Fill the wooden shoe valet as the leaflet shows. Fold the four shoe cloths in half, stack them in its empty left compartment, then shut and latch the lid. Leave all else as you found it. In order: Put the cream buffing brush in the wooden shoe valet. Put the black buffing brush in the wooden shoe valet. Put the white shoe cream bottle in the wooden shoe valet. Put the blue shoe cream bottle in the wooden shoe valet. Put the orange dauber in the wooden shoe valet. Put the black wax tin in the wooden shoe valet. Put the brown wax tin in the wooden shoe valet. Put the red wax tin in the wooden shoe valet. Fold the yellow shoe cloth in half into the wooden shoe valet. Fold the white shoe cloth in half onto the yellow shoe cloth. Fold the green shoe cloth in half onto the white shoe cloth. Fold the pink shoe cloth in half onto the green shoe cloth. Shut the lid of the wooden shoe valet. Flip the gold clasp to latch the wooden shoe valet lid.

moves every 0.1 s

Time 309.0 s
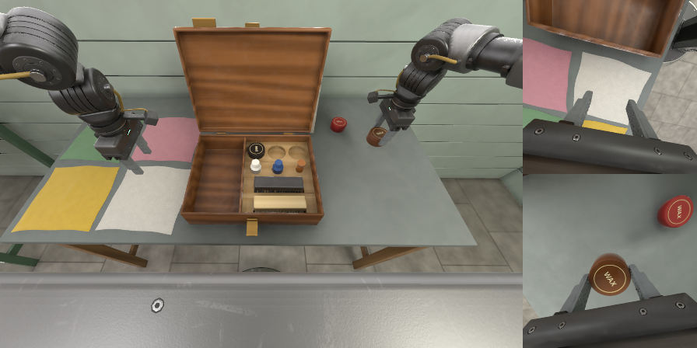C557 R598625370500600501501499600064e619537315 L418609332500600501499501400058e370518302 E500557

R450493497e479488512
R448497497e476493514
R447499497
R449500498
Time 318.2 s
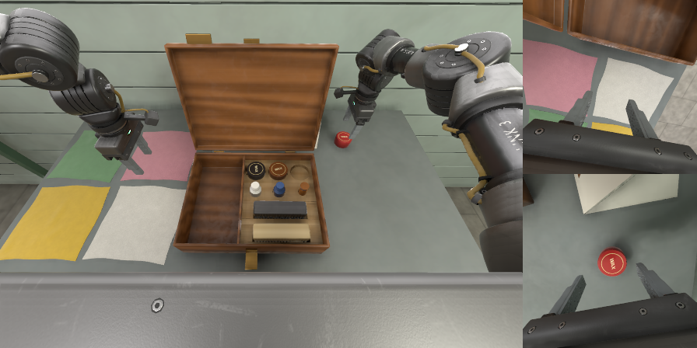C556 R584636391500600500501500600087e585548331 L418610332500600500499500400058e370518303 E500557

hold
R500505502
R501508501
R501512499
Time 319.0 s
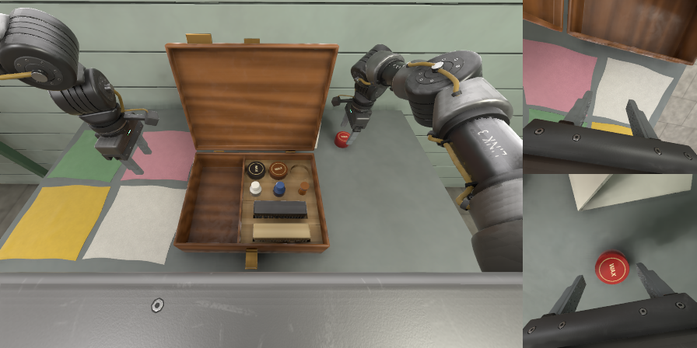C557 R585646391500600500501500600087e582555331 L418610332500600500499500400058e370518302 E500557

R500518500
R500514499
R500511500
R500507500
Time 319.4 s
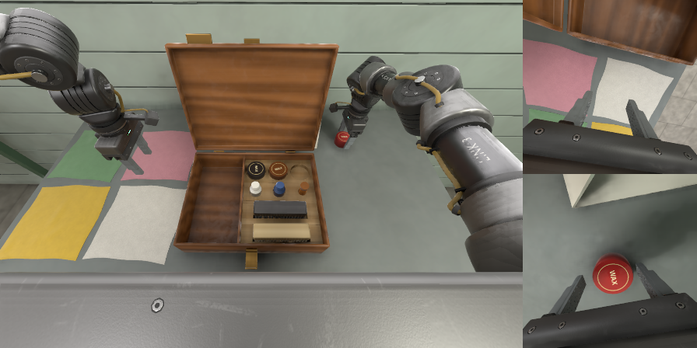C557 R585652391500600500501500600087e579561331 L418610332500600500499500400058e370518303 E500557

R500504500
hold
hold
R500499500
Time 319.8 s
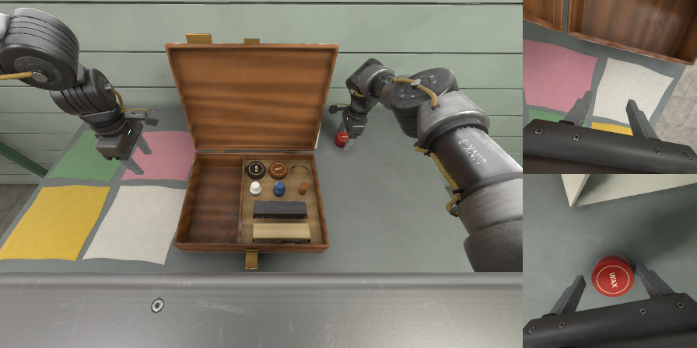C557 R585653391500600500501500600087e579562331 L418610332500600500499500400058e370518302 E500557

R500499500500500500460
R500500500500500500460
R500500500500500500460
R500500500500500500460
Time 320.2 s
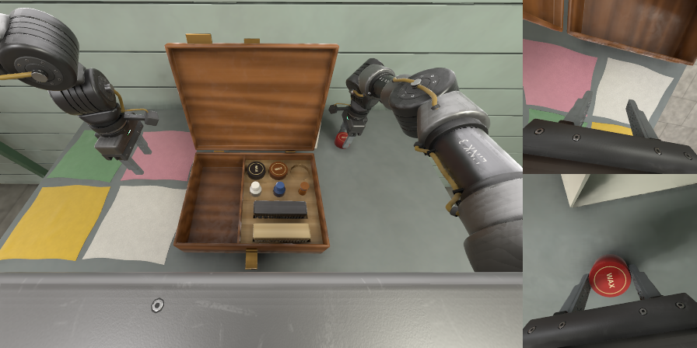C557 R585653391500600500501500600064e579562331 L418610332500600500499500400058e370518302 E500557

R500500500500500500490
R500500500500500500490
R500500500500500500490
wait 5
R500495500
R500489498
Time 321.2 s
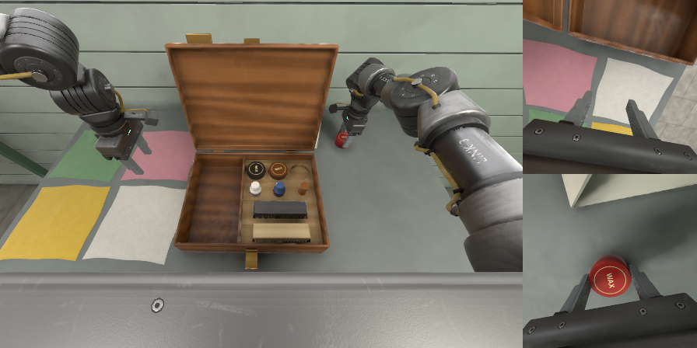C557 R584652391500600500501500600064e579561331 L418610332500600500499500400058e370518302 E500557

R500481494
R498476487
R496474475
R493474464
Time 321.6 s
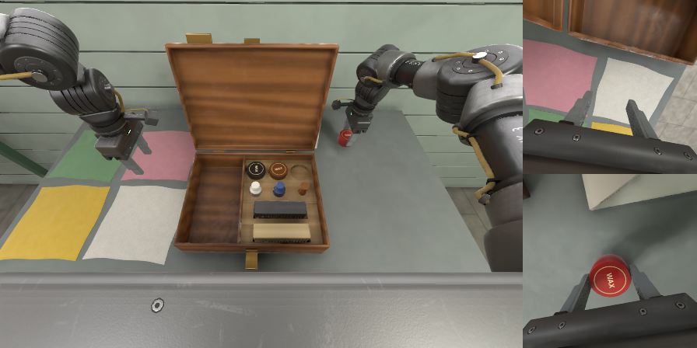C557 R583643384501600500501500600064e592551329 L418610332500600500499500400058e370518302 E500557

R491474460
R490474458
R490476458
R490477459
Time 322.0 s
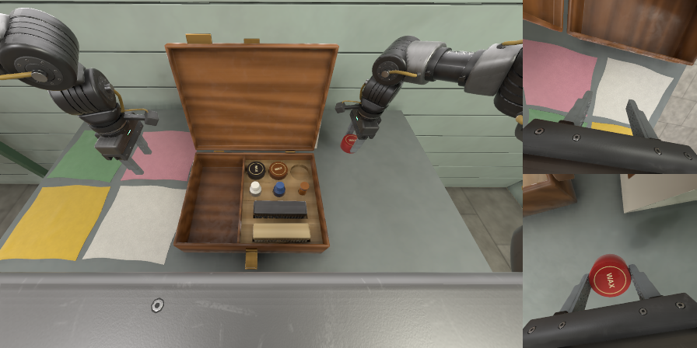C557 R579633368500600501501499600064e610542321 L418610332500600500499500400058e370518302 E500557

R486478459e519482487
R480480461e509475491
R471485468e495476499
R463490475
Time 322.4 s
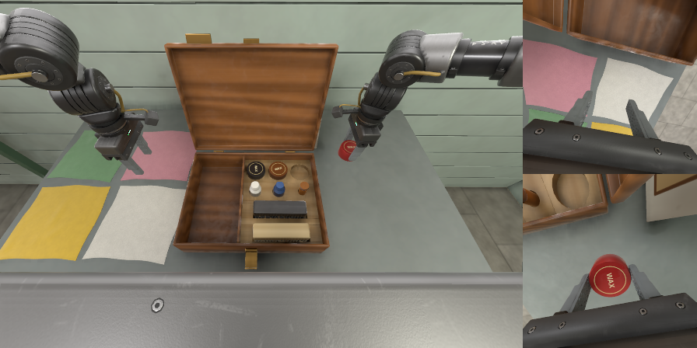C557 R570625354500600501501499600064e614533317 L418610332500600500499500400058e370518303 E500557

R457495484
R455498489
R455500490
R455499490
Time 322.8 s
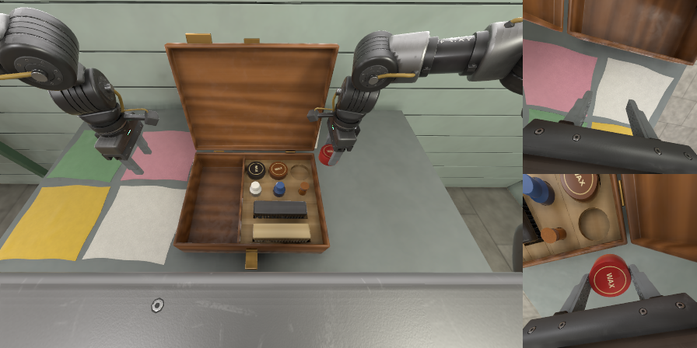C557 R552624349500600500501500600064e604532323 L418610332500600500499500400058e370518302 E500557

R455499490e465499514
R456501491e463500513
R464508492e471504510
R475515494
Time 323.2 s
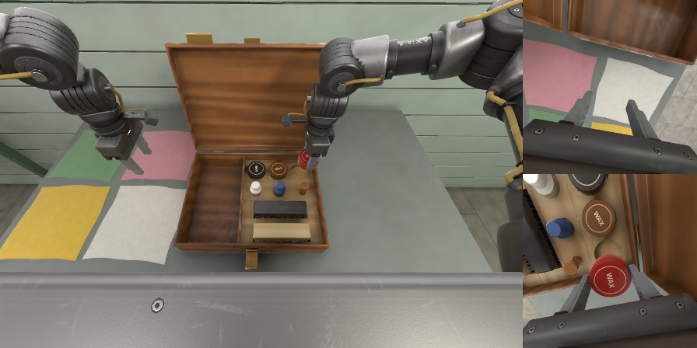C557 R536626346500600500501500600064e590533328 L418610332500600500499500400058e371518302 E500557

R488519497
R496521499
R500518500
R500513500
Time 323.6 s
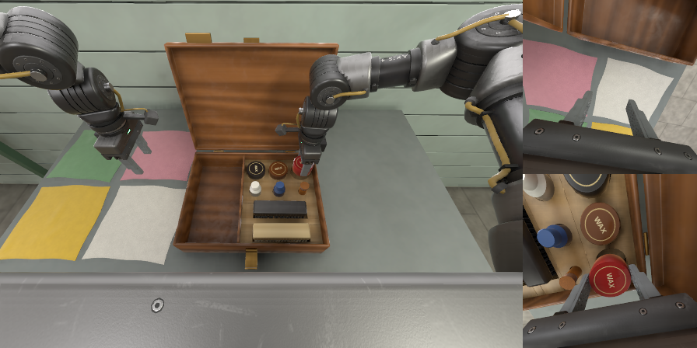C557 R533634345500600500501500600064e586538330 L418609332500600500499500400058e370518302 E500557

R500506500
hold
R500500500
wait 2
R500501500
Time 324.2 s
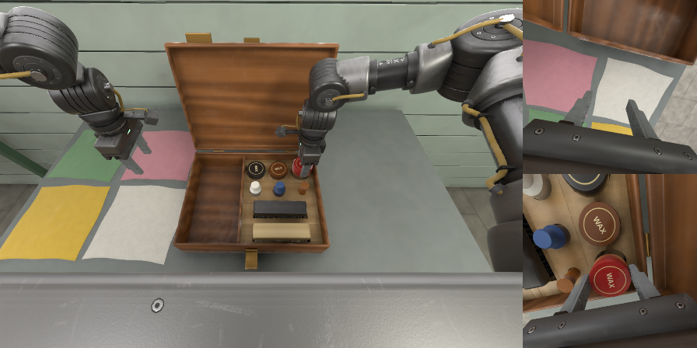C557 R533635345500600500501500600064e586540330 L418609332500600500499500400058e370518302 E500557

R499503500
R499506501
R499507501
R499508501
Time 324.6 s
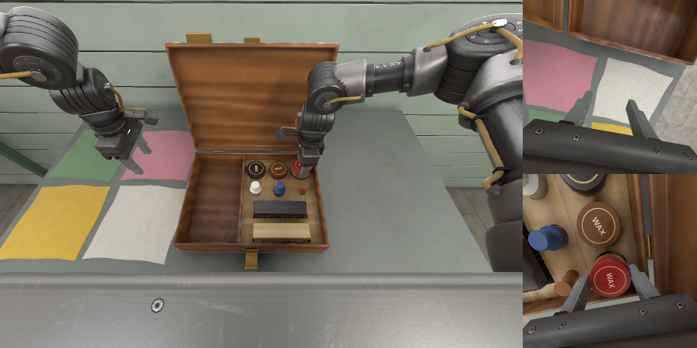C557 R533637346500600500501500600064e586541330 L418609332500600500499500400058e370518302 E500557

R500508500
R500509500
R500509500
R500507500
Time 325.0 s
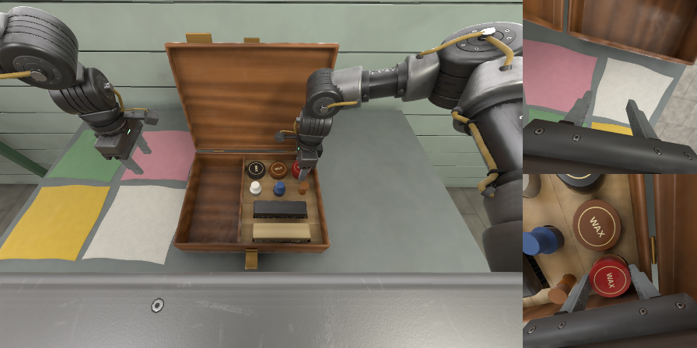C557 R533641346500600500501500600064e585544331 L418609332500600500499500400058e370518302 E500557

R500505500
hold
hold
hold
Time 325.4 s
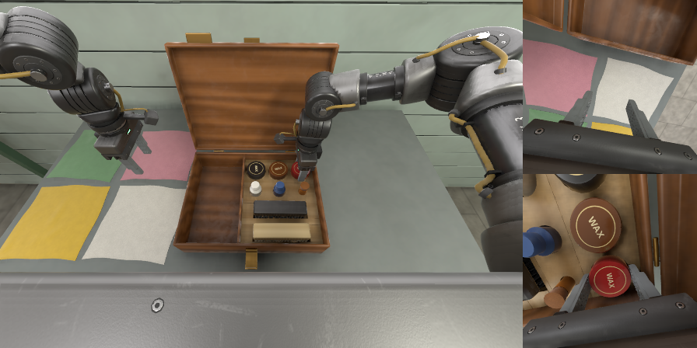C557 R533642346500600500501500600064e585545331 L418609332500600500499500400058e370518302 E500557

R501500499500500500514
R501500500500500500507
R500500500
R500500500
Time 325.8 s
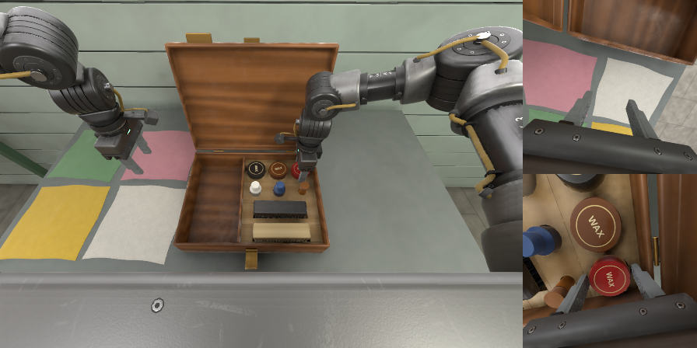C557 R533642346500600500501500600071e585545331 L418609332500600500499500400058e370518302 E500557

hold
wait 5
R500496500 L500500500500504500500
R500492500 L501499500500508500500
R500487500 L502499501500514500500
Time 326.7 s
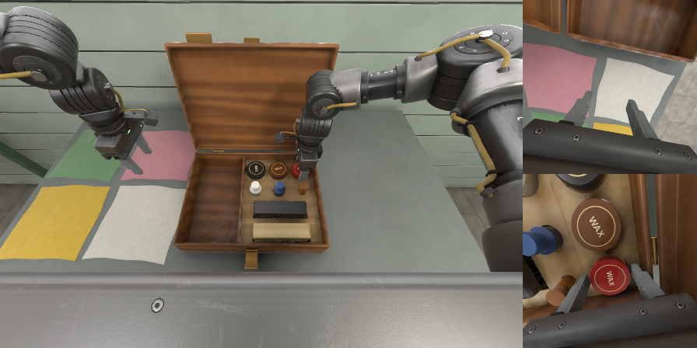C557 R533641346500600500501500600071e585544330 L418609332500600500493500400058e370518302 E500557

R500484500 L502498501500518500500
R500482500 L502498501500519500500
R500481499e501483498 L502498500500519500500
R500479499 L502498500500519500500
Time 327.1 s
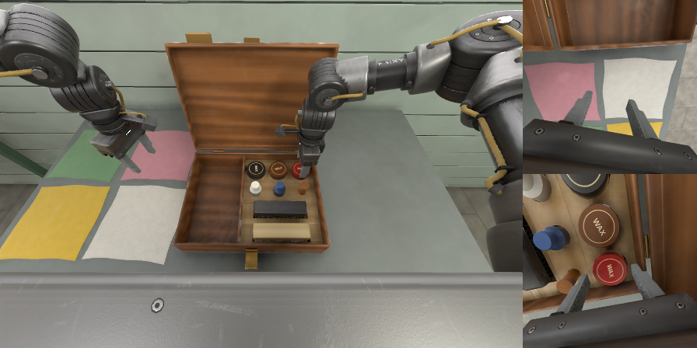C557 R533634346500600500501500600071e586539330 L419609332500600500468500405058e371517303 E500557

R501478498 L502498501500520500500e502495501
R502477498 L502498501500520500500
R505479498e504481496 L502498501500519500500
R508481496e506483495 L503498501500519500500
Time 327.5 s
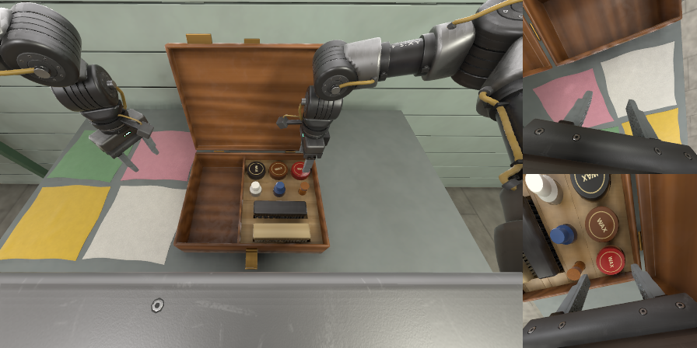C557 R534625345500600500501500600071e587532329 L420609333500600500443500418058e372516303 E500557

R511482495500501500497e511485494 L503498501500520500500
R515485494499501500497e515488493 L502498501500520500500
R517487494500502500500 L502498501500519500500
R519489493 L502498501500519500500
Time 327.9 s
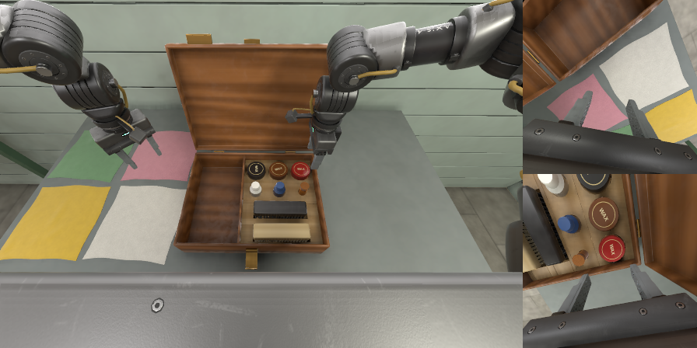C557 R540619343500600500503500600068e593527326 L421608333500600500422500437058e373516304 E500557

R519490493500501500500e518488490 L502498500500519500500
R520490494499501500500e516488490 L502498500500520500500
R520490494499502500497e517491490 L502498500500520500500
R519490493e518494490 L502498501500519500500
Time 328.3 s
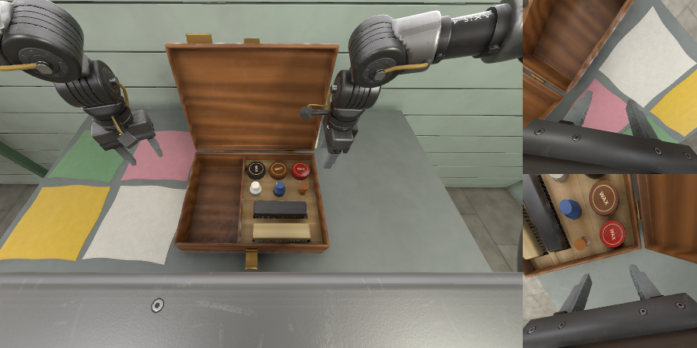C557 R548615340500600500505500600065e601522322 L422607333500600500408500462058e374515304 E500557

R519491493500501500500e519493489 L502499501500519500497
R519491493500501500500 L503498501500519500500
R519490493500502500497 L502498501500519500500
R520490493 L502498501500520500500
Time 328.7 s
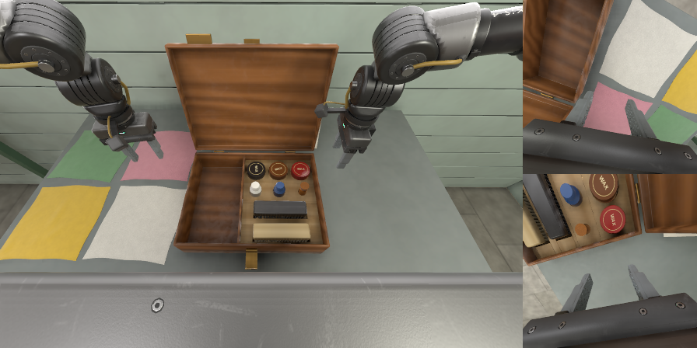C557 R554611338500600500506500600062e609520317 L423606334500600500401500485055e374514305 E500557

R520490494500502500500e516490486 L502498500500520500500
R519491494e515489486 L502498500500519500500
R518491494 L502498501500519500500
R515492494499501500500 L501499501500516500500
